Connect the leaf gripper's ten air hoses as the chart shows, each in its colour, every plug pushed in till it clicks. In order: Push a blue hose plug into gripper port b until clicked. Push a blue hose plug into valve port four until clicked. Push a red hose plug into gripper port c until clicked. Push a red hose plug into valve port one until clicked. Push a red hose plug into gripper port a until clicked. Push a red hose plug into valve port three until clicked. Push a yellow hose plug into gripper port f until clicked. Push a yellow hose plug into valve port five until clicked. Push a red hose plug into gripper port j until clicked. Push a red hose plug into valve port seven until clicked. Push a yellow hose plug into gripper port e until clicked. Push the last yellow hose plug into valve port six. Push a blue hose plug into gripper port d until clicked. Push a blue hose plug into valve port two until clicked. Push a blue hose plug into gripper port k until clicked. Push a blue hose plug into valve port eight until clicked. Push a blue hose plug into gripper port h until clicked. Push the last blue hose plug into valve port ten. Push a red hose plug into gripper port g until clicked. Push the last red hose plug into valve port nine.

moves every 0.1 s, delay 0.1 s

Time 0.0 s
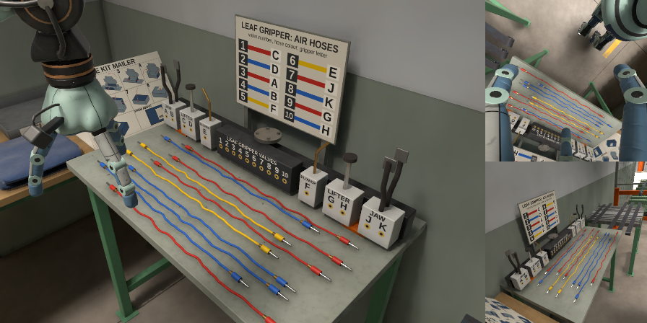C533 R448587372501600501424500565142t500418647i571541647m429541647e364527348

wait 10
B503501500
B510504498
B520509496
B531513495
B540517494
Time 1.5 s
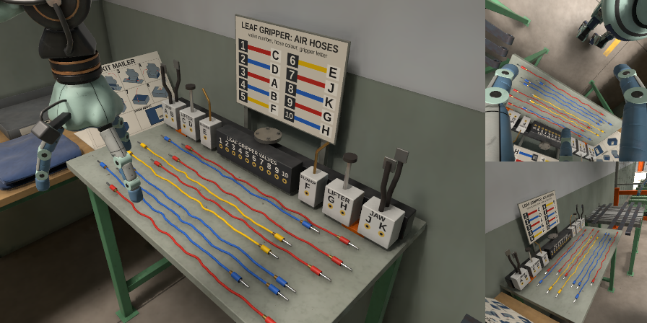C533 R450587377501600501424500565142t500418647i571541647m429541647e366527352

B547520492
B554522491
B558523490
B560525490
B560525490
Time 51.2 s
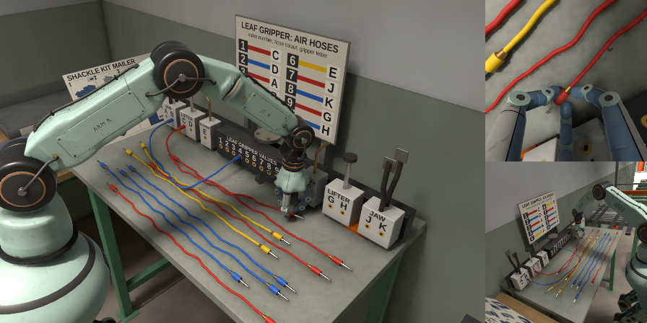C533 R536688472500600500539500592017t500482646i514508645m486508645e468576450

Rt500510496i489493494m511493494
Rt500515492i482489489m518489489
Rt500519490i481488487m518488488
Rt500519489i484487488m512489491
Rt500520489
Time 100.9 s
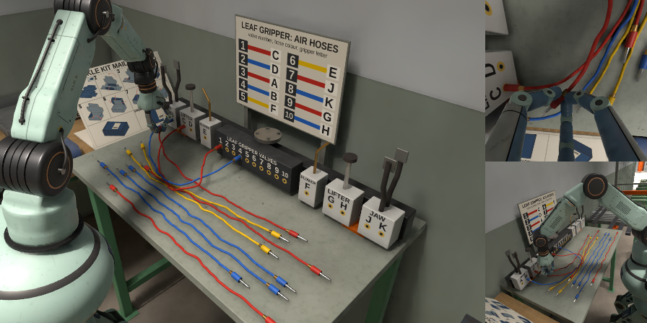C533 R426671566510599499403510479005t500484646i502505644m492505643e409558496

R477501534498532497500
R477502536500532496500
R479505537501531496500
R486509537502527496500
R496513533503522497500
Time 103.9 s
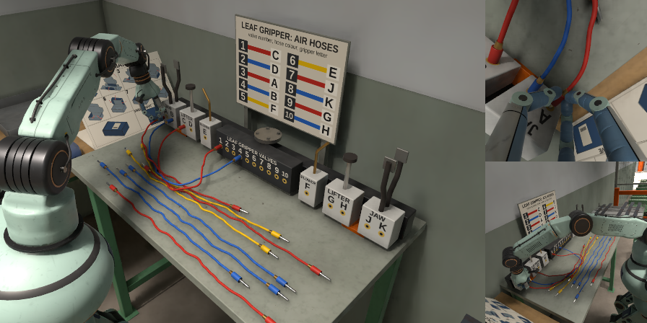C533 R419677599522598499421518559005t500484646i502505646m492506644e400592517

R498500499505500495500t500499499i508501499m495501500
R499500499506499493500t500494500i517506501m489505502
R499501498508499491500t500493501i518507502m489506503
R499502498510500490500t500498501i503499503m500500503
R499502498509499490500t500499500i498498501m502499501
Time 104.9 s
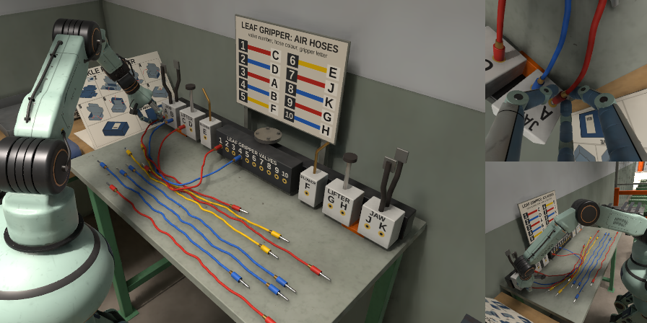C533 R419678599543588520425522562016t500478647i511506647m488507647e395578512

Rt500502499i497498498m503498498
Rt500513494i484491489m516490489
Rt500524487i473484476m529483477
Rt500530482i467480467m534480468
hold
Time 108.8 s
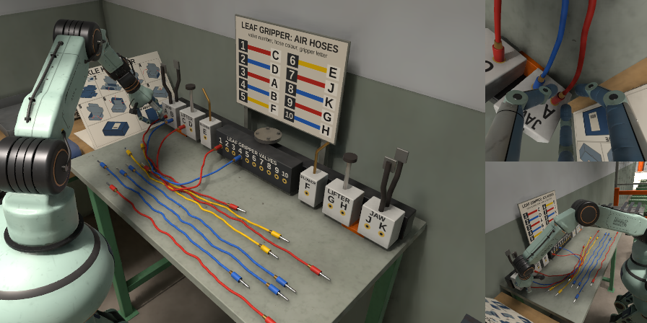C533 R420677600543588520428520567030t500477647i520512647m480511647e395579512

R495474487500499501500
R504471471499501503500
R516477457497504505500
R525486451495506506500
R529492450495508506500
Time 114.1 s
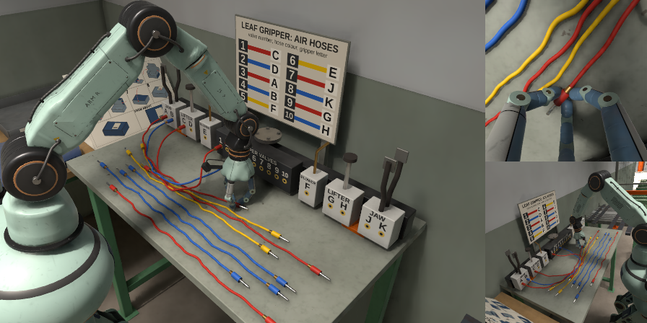C533 R497688483493599490542512590013t500483645i511507644m490507644e452559464

Rt500511496i493494496m506494497
Rt500512495i491492495m507492496
Rt500512494i490491494m508491495
Rt500513493i490491493
Rt500514493i489490493m508490494
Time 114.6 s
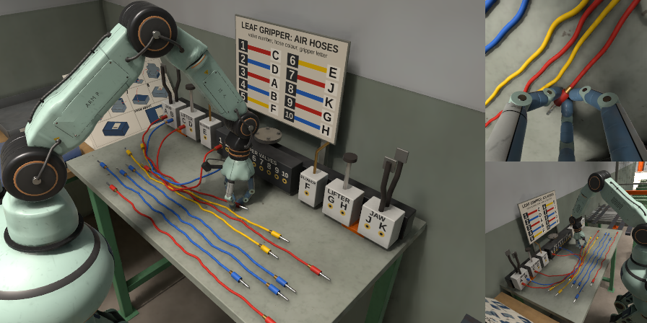C533 R497688483493599490542513590011t500484646i510507644m491507644e452559465

Rt500515492i488489492m509489493
hold
R500498500t500517491i487488490m510488492
R499485501501498498500
R496468502502495496500t500518490i488488490m509488492
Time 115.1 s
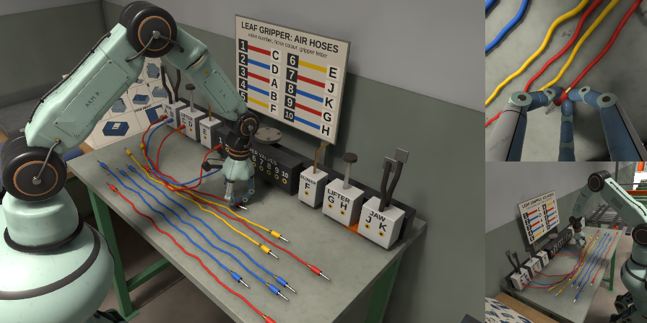C533 R497688483493599490542513590008t500484646i509506643m493506643e452559465

R490453506502488495500t500515492i494490494m505490495
R485447511502480495500m504489495
R478448516502473495500t500517491i493488493m505489494
R471454520501469496500t500519490i491487492m507487493
R469464525499467497500t500521488i489486490m510486491
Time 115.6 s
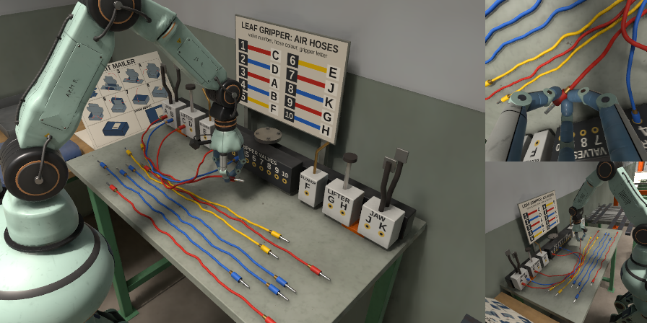C533 R491664488505600493515506599008t500484646i508506643m493506643e434543458

R471475529498466498500t500522487i488485489m510485490
R477495536497466501500
R485514541495467503500t500519489i491486491m507486493
R494530544493468504500t500516492i494488494m503488495
R500539542493470504500t500519490i492486492m506487494
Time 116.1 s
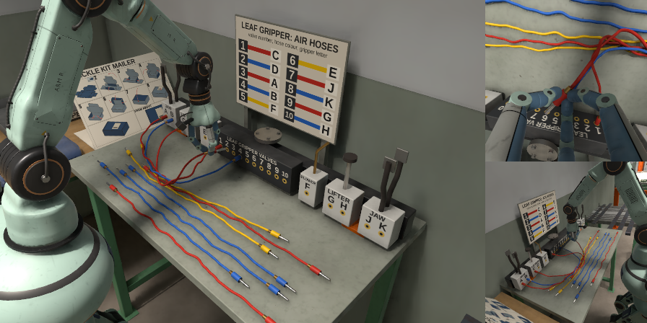C533 R477656505511599494454511588007t500484645i508506643m493506643e424539461

R506540538494476503500t500522487i490485490m508485492
R511535534496482502500t500524485i489484489m509485491
R514525525499489500500t500522486
R513516517501495499500t500521488m508484491
R508508508t500518490i492486492m505486493
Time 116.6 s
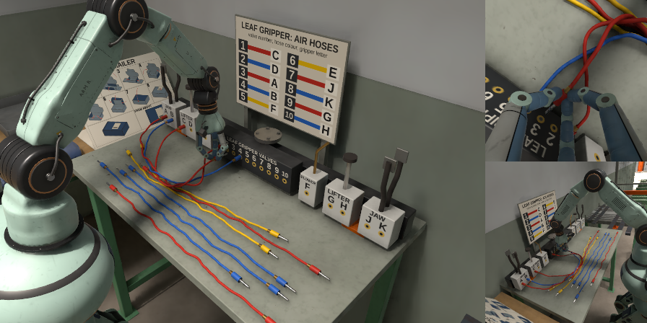C533 R481675524510599487422516561007t500485645i508506643m493506644e434556481

Rt500515492i497488495m500488496
R501500500
Rt500518490m500489497
Rt500519489i497488495
R502500502
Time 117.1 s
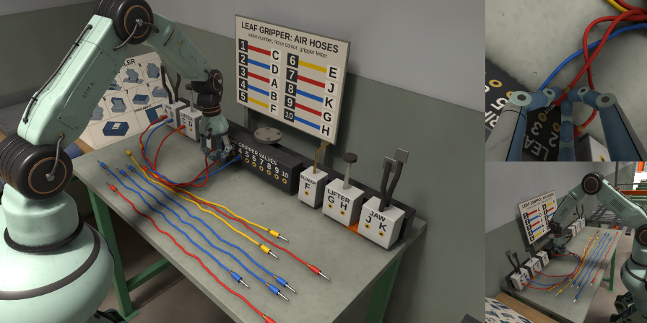C533 R483677527511599488422516560008t500484645i508506643m493506644e435558482

R504500503500499500500
R505500503500499501500
R504499504
R504500504
R504500504
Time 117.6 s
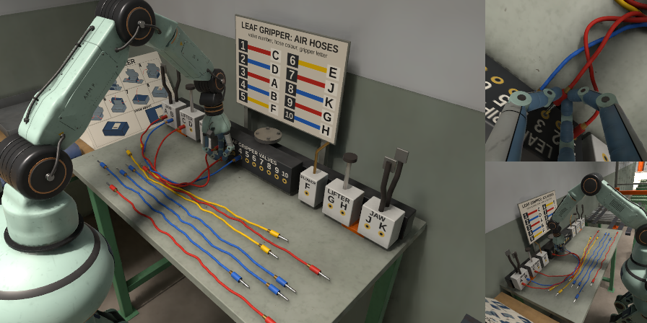C533 R484676528510599488421515559008t500485645i509506643m493506644e436559483

R504500504
R504500503502500498500
R504500503504499496500
R503499503506499494500t500519489i496487494m502488495
R503499503509500491500t500521488i493486492m504486493
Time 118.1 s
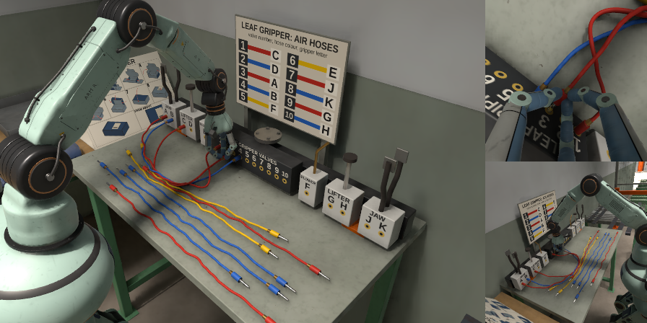C533 R487677530513599491421516559008t500485644i509506644m492506644e437559483

R503499503512501488500t500523486i490485490m507484491
R503499504512500488500i488484489m508483490
R502499504t500521487
Rt500520488i486484488m506483491
R503501503501500499500t500514493i480489485m514490488
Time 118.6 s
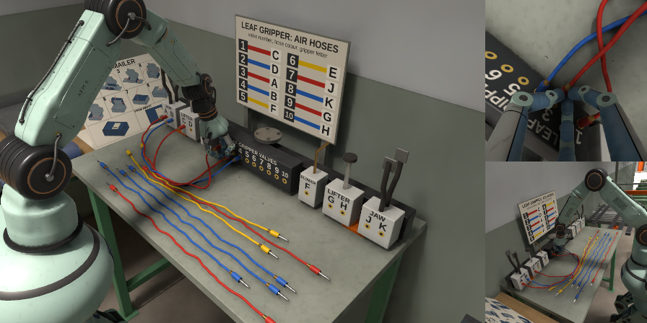C533 R487676531529595507424519562004t500489643i511505644m495504642e433554479

hold
Rm511494491
R502501502
R501500501
R500500501t500511494i480488485m509494493
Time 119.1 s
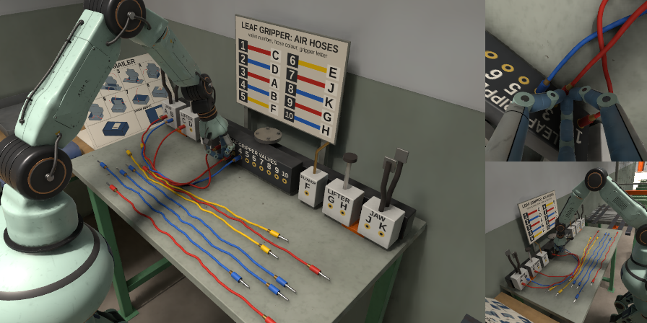C533 R488676531530595507424519562000t500491643i511507645m499502639e433554479

R500500501t500504498i489492492m501498499
R501500501t500493502i502499499m489505505
Rt500487504i510504502m482509507
Rt500487504i511505503
Ri510506503
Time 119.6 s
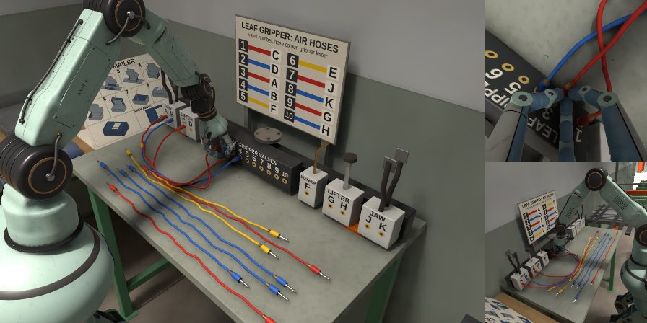C533 R487676531530595508424519562011t500485644i512507644m491506643e432553479

Ri504502502m493503502
Ri501500500m494503501
Ri499499500m494502501
Rt500501500
Ri499500500m495501501
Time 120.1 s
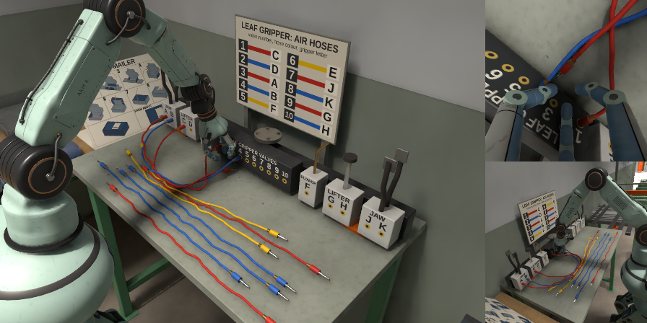C533 R487676531530595508424519562030t500477647i521512647m482511646e432553479

Rm495501501
Rm495501501
Rm495501501
hold
R500500501
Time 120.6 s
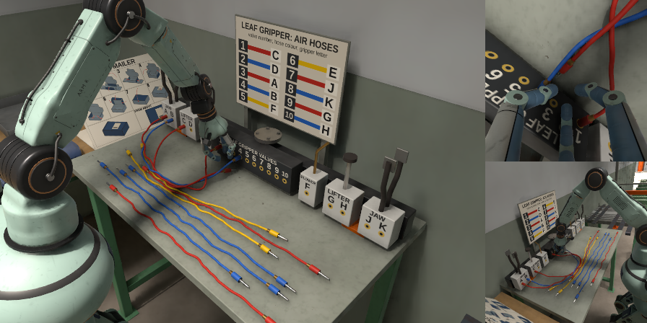C533 R487676531530595508424519562030t500478647i520512647m481512647e432553479

R497500498m495500500
R495499496501500500500
R496500496m500499500
R499500498m503499500
hold
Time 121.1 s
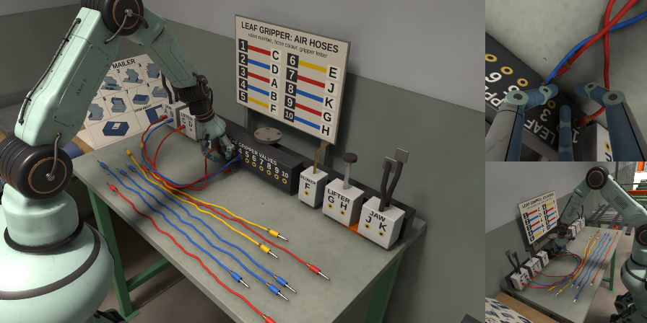C533 R486676529530595509424518562032t500478647i520512647m477512647e432552478

hold
R497499497496502500500t500502499i498499499m503499499
R494498494493504500500t500505498i494496497m507497497
R493499494490506500500t500502500i497499500m503499500
R493501494488508500500t500503499i496498499m504498498
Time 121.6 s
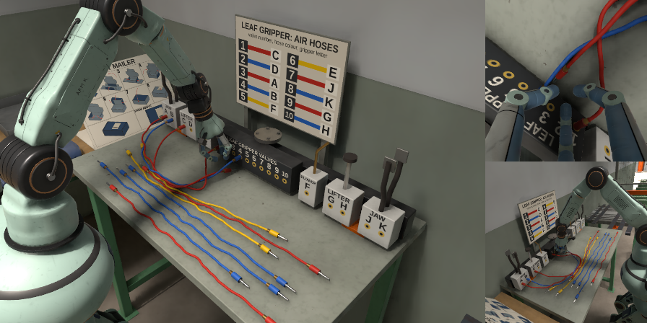C533 R484676528530595501426523564023t500481646i517510645m483510646e431552478

R494504495487508499500t500506498i493496497m508496497
R495506495487508498500t500499501i501500501m499500501
R495506496487507497500
R495506496489506497500
R496507496492504498500
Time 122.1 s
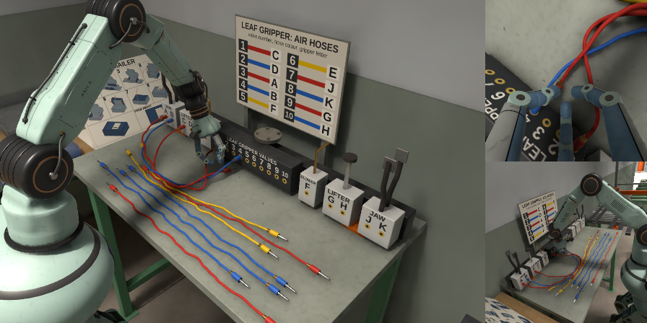C533 R481678524531592475437540566021t500481647i516509646m484509646e430558486

R497507496494503499500
R499508497
R501510498
R503508497
R505506495
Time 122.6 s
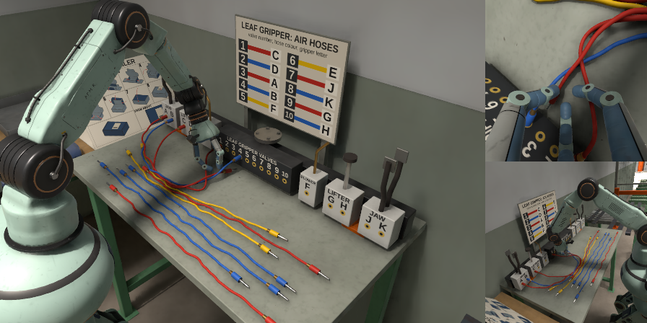C533 R481682522532589467440545566023t500480647i516510647m483509647e431563491

R506506493
R506506493
R504504495i502500500
R501502497t500499500
Rt500498500i502501500
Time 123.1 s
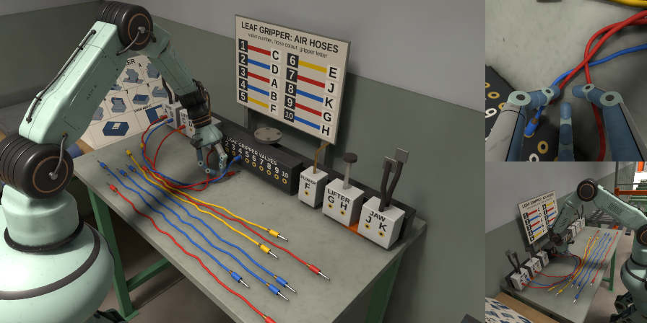C533 R483684520532589467440545566022t500482646i516510646m483509647e433564490

Rt500504501i497498501m505498500
Rt500503501
Rt500503501i496497500m505498500
Rt500505500i495497499m505497499
Ri495497499m505497499
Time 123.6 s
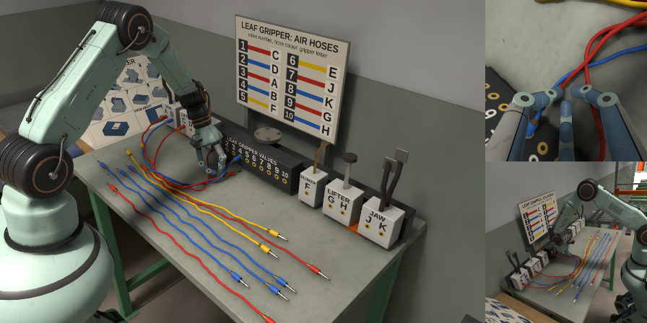C533 R483684520532589467440546566014t500486646i514508647m488507647e433564490

Rt500505500i495497500m504497500
Rt500504500i496498500m504498500
Rt500504500i496497500m504498500
Rt500504500i495497500m504497500
Rt500505500i495497500m505497500
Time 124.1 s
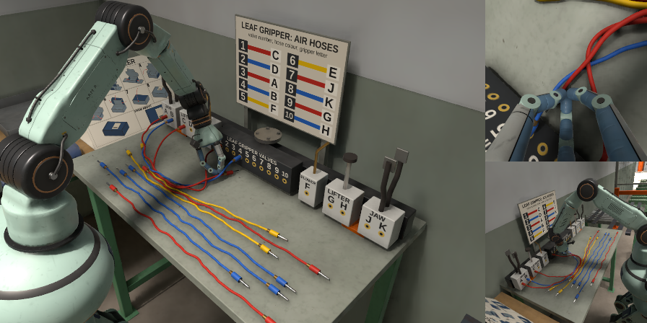C533 R483685520532589467440545566001t500493647i508505647m493505647e433564490

Rt500506499i494497499m506496499
Rt500507499i493496499m507496499
Rt500506497i492495496m508495496
Rt500511494i486492491m513492491
Rt500516491i481488487m519488487
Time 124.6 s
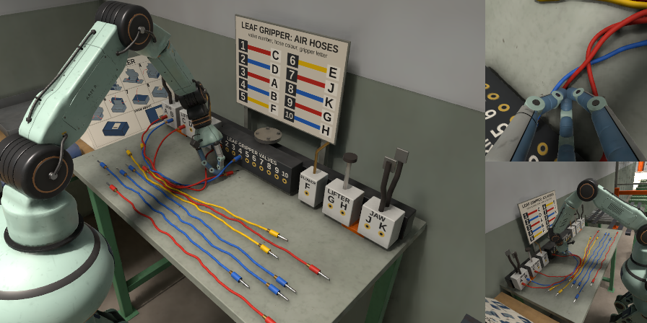C533 R483685520532589467440545566000t500494649i506504649m494504649e433564490

Ri481488487m519488487
hold
hold
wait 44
R500498500t500512493i484490489m516490489
R500497500t500499497i497498495m503498495
